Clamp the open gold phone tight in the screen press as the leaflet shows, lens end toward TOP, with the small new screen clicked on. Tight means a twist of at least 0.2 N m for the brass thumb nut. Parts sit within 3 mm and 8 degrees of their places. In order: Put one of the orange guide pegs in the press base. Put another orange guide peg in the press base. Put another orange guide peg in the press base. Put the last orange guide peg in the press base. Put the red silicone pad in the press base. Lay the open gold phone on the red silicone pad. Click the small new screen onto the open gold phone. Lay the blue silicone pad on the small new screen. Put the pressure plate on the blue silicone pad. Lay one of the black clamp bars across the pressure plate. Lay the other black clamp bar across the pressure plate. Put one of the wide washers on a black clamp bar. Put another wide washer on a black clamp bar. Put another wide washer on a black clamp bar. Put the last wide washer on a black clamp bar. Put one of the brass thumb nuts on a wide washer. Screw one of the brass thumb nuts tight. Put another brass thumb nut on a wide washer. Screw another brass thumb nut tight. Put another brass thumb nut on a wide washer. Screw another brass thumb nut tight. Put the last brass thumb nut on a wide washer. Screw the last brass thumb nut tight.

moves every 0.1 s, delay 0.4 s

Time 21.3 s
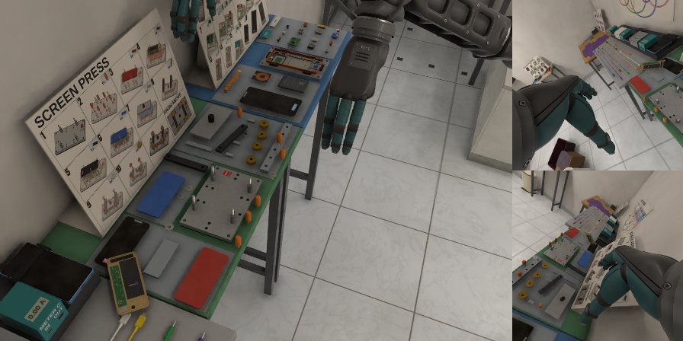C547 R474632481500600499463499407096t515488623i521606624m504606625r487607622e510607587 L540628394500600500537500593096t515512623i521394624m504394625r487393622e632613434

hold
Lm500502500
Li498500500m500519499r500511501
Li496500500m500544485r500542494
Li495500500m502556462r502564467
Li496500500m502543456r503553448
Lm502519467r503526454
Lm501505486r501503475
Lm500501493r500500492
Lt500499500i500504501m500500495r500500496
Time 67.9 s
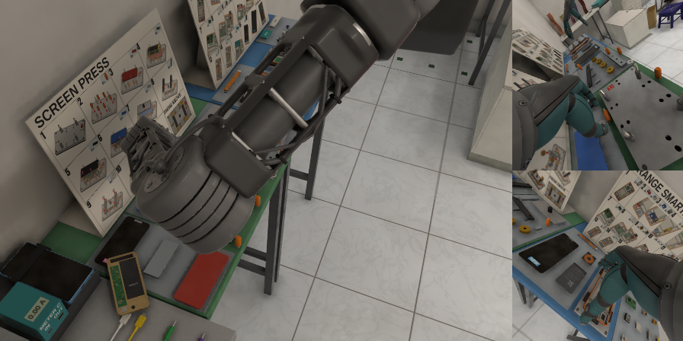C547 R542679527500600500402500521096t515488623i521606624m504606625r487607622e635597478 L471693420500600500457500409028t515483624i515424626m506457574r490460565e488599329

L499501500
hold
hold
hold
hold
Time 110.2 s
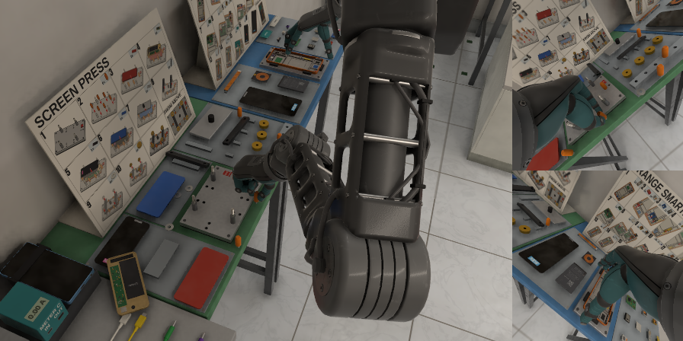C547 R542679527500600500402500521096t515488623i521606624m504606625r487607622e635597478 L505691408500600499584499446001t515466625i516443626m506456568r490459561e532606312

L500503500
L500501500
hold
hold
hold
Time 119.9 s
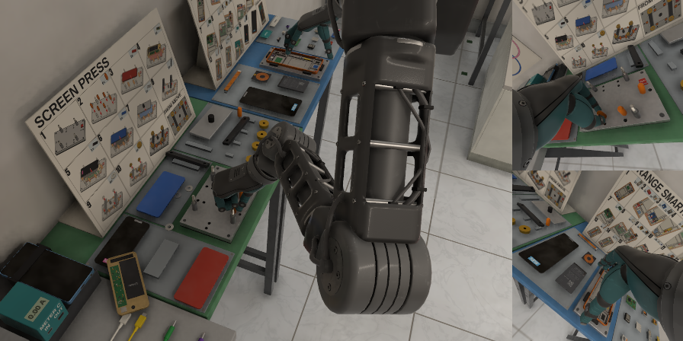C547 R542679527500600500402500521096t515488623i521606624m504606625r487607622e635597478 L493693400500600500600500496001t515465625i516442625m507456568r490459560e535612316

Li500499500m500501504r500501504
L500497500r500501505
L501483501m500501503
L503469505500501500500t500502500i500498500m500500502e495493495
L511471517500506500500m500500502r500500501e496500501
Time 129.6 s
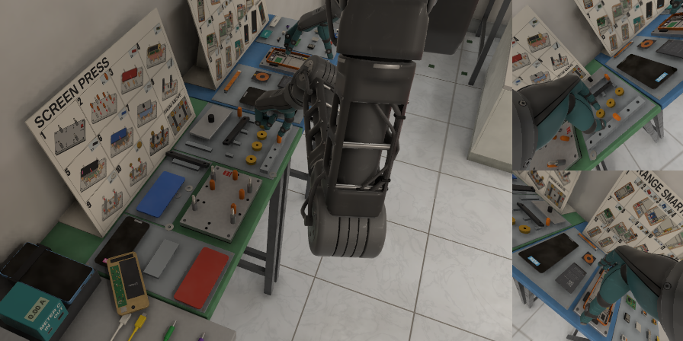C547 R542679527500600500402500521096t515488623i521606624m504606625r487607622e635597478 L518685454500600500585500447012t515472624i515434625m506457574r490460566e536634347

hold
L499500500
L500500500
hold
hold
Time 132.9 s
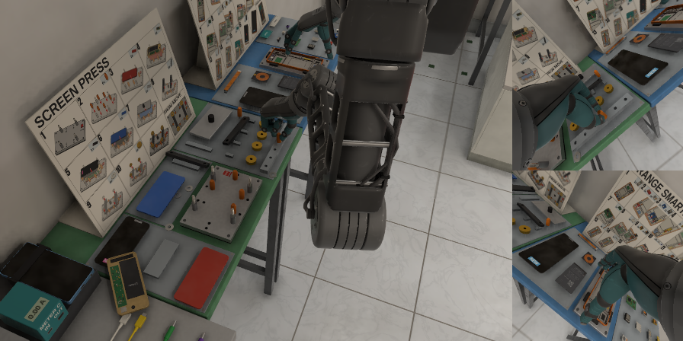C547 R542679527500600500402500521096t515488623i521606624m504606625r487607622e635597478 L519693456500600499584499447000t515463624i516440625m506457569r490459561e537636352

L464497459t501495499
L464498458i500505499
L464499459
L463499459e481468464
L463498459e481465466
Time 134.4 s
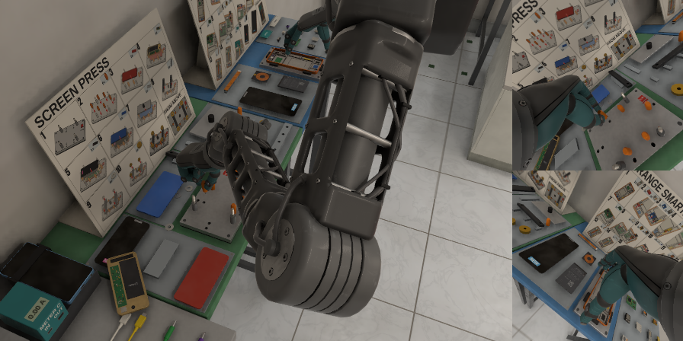C547 R542679527500600500402500521096t515488623i521606624m504606625r487607622e635597478 L477685407500600499584499447000t515463624i516440626m506457568r490459560e519603312

L500500501
hold
hold
hold
L499501499503501501500
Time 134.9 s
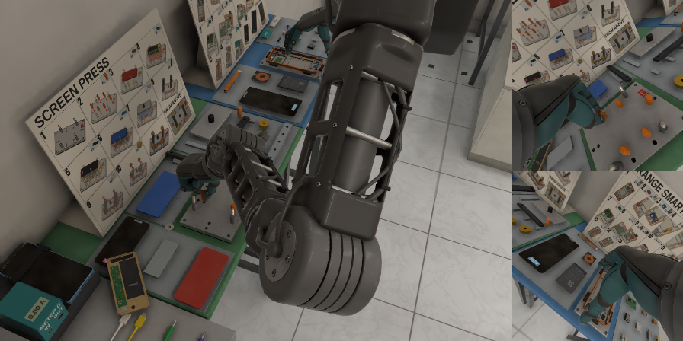C547 R542679527500600500402500521096t515488623i521606624m504606625r487607622e635597478 L477690407500600499585499447000t515463624i516440626m506457568r490459560e520605313

L498502499506501501500
L499502498505500500500
hold
L500503500
L500505500
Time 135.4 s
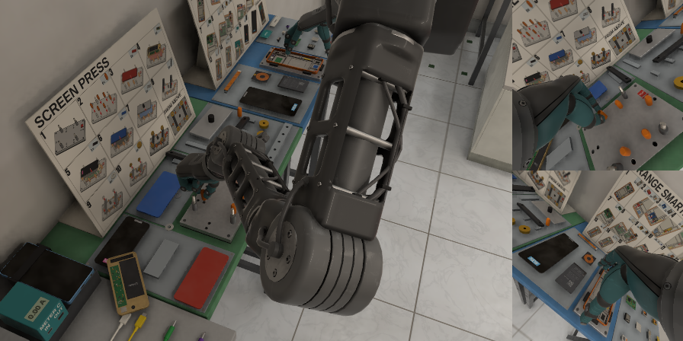C547 R542679527500600500402500521096t515488623i521606624m504606625r487607622e635597478 L477690407500600502584501446000t515463624i516440626m506457568r490459560e520605313

hold
hold
hold
L500503500
L500505500t500496499i501504498
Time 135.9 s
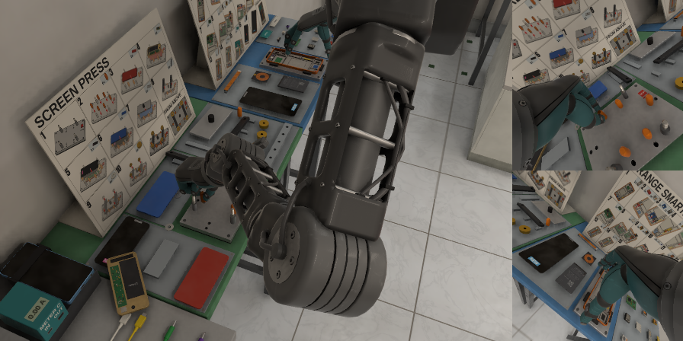C547 R542679527500600500402500521096t515488623i521606624m504606625r487607622e635597478 L476692407500600505584503446000t515463624i516440626m506457568r490459560e521605313

L501504500t500499500i500501500
Lt500501500i500499500
L500501500t500503500i499496500
Lt500505500i499495500
Lt500506500i499495500m500500502r500501503
Li500498500r500501504
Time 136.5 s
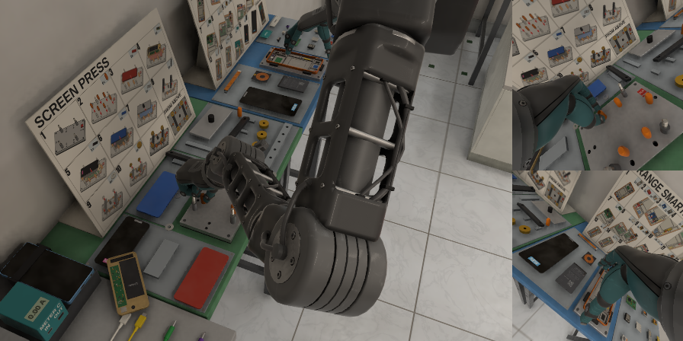C547 R542679527500600500402500521096t515488623i521606624m504606625r487607622e635597478 L477693407500600505584503446000t515464625i516440625m506457568r490459560e521605313

Lm500500502r500501505
L500497500i500501500m500500502
L500483502m500500502
L501469505t500502500i500499500m500500502r500500501
L504471518m500500502
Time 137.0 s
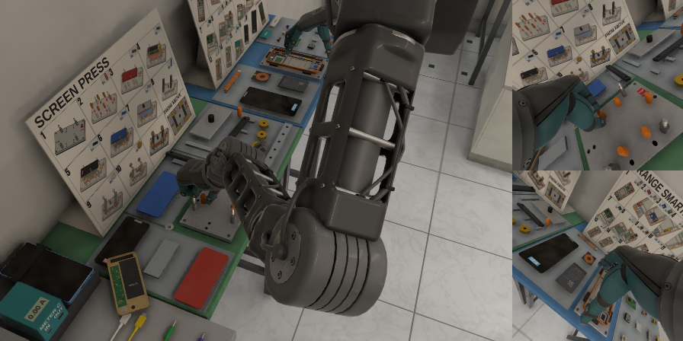C547 R542679527500600500402500521096t515488623i521606624m504606625r487607622e635597478 L477693407500600505584503446009t515470625i515435626m506457569r490460562e521605313

L508483531499500500500m500500502e494517515
L511494545m500500502
L512500550499500500500
L513503551
L514503551499500500500
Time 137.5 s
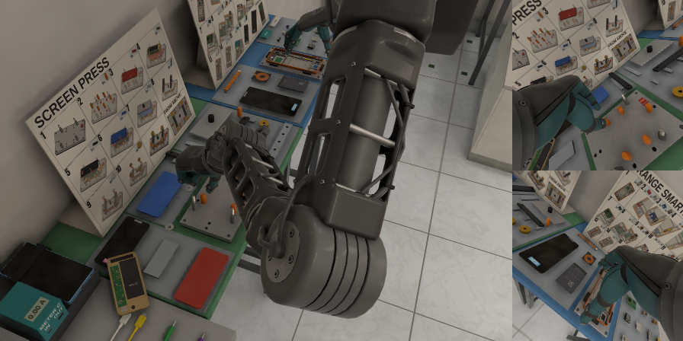C547 R542679527500600500402500521096t515488623i521606624m504606625r487607622e635597478 L477684410500600505584503446011t515472625i515435626m507457572r490460566e520603312

L513503551498500500500e499533546
L513503552e498529548
L513502552e499525549
L513502551499500500500
L513502551
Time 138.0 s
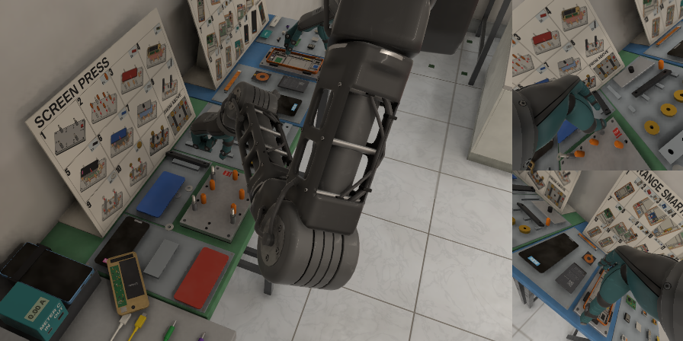C547 R542679527500600500402500521096t515488623i521606624m504606625r487607622e635597478 L483684434500600504584502446012t515472625i515434626m507457574r490460566e520622330

L513503551499500500500
L513503551499500500500
L512502548499500500500e502506549
L509501535
L505501519
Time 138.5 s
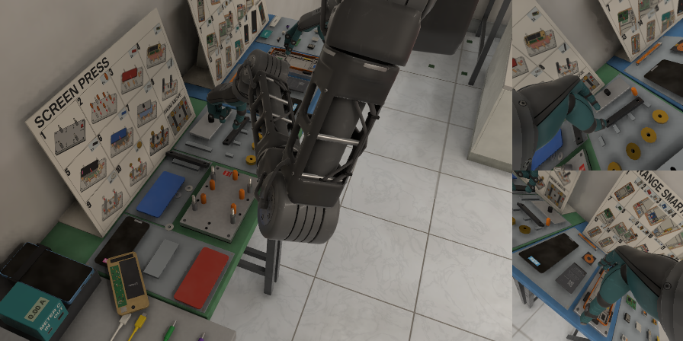C547 R542679527500600500402500521096t515488623i521606624m504606625r487607622e635597478 L490685461500600501584500446012t515472625i515434626m507457574r490460566e520635356

hold
L501500502
hold
L500500500
hold
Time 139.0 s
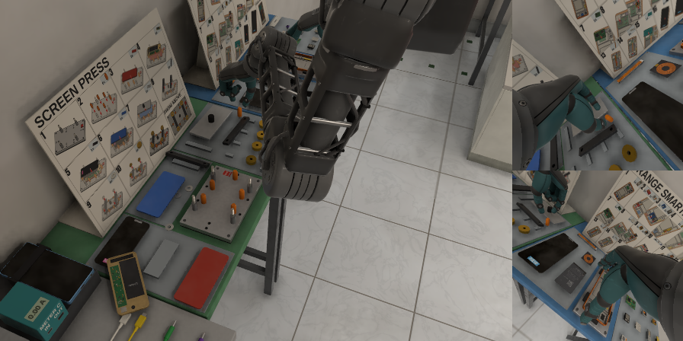C547 R542679527500600500402500521096t515488623i521606624m504606625r487607622e635597478 L494686481500600499584499446012t515472625i515434626m507457574r490460566e521638376

hold
hold
L499509499
L499517498
L499519498
L500515500
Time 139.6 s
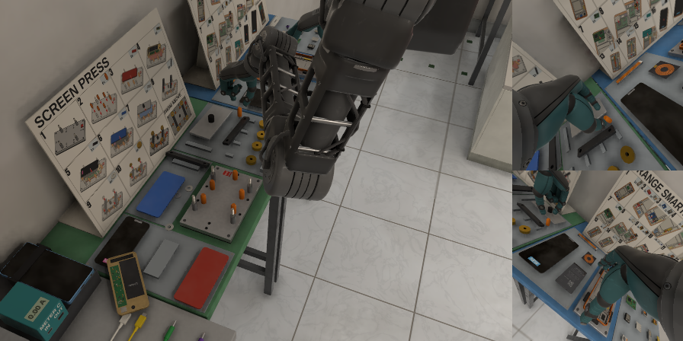C547 R542679527500600500402500521096t515488623i521606624m504606625r487607622e635597478 L495686481500600500584500446012t515472625i515434626m507457574r490460566e521638377

L500509500
hold
hold
L500500500t500494500i500506500
hold
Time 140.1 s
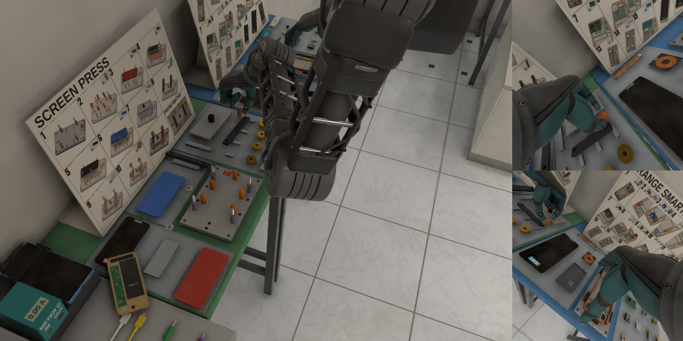C547 R542679527500600500402500521096t515488623i521606624m504606625r487607622e635597478 L494693481500600500584500446012t515472625i515434626m507457574r490460566e522638377

Li500506500
Lt500495500i501507500
Lt500495500i501506500
Lt500495500i501507500
Lt500496498i501505498
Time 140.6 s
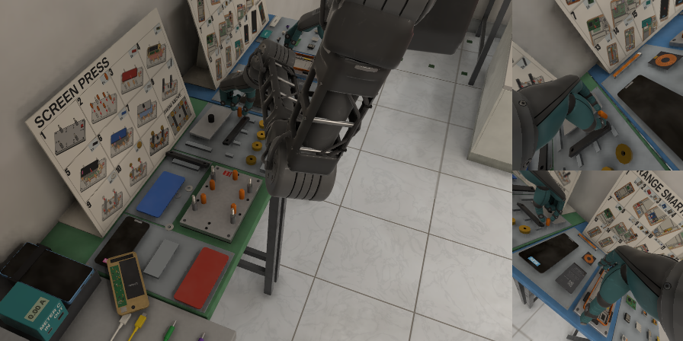C547 R542679527500600500402500521096t515488623i521606624m504606625r487607622e635597478 L494694481500600500584500446006t515468625i515438626m507457574r490460566e522638377

Lt501495498i501507497m500500498r500500498
Li501506497m500500497r500500497
Lm500500497
Li501505498m500500497r500500497
hold
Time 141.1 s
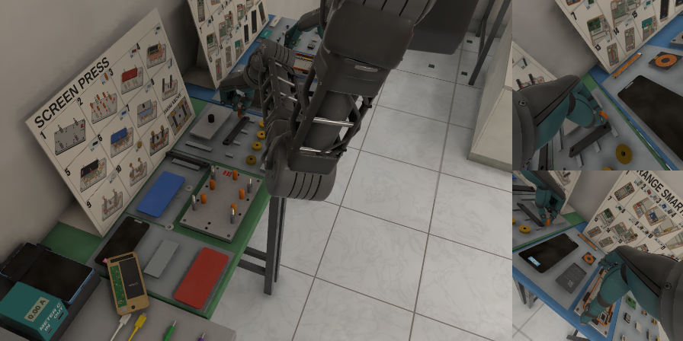C547 R542679527500600500402500521096t515488623i521606624m504606625r487607622e635597478 L494694481500600500584500446000t515465625i516443627m507457574r490460566e522638377

Lm500500497r500499498
L500498500
L499488496
L498479488
L495480472e493497472
